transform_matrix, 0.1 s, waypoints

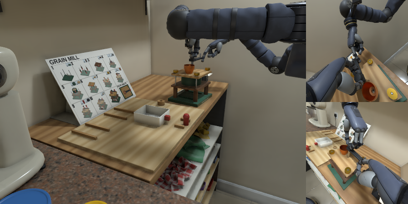R 530 -69 1094, -22 26 -94, 77 64 0, 0, tips 32 78 95, 28 110 121, 5 40 64, -10 37 59, -22 37 54. L 568 68 1137, 0 0 -100, -23 97 0, 21, tips 17 -30 123, 23 -65 125, 7 -66 125, -10 -41 58, -21 -41 52. Camera -155 956 1308, 71 -61 -35, -65 -76 -1
right matrix: -0.603 0.767 -0.217 0.530 0.722 0.641 0.260 -0.069 0.339 0.000 -0.941 1.094; gripper: 0.000; thumb: 0.032 0.078 0.095; index: 0.028 0.110 0.121; middle: 0.005 0.040 0.064; ring: -0.010 0.037 0.059; little: -0.022 0.037 0.054
left matrix: -0.974 -0.228 0.004 0.568 -0.228 0.974 0.005 0.068 -0.005 0.004 -1.000 1.137; gripper: 0.021; thumb: 0.017 -0.030 0.123; index: 0.023 -0.065 0.125; middle: 0.007 -0.066 0.125; ring: -0.010 -0.041 0.058; little: -0.021 -0.041 0.052

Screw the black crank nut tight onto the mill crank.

right matrix: -0.596 0.774 -0.213 0.530 0.726 0.633 0.269 -0.070 0.343 0.006 -0.939 1.094; thumb: 0.033 0.078 0.095
left matrix: -1.000 0.027 0.005 0.568 0.027 1.000 0.003 0.066 -0.005 0.004 -1.000 1.138; gripper: 0.006; thumb: 0.017 -0.048 0.117; index: 0.022 -0.055 0.122; middle: 0.006 -0.057 0.121; ring: -0.010 -0.041 0.057; little: -0.021 -0.040 0.053
